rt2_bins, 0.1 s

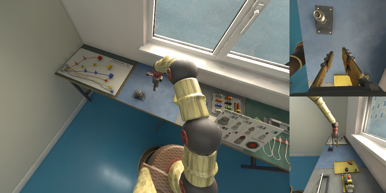R 607 373 126, 0 1 -100, 99 13 0, 33. Camera 39 224 1050, 42 19 -89, 41 -91 0

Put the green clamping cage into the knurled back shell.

0 139 110 126 129 128 141 192
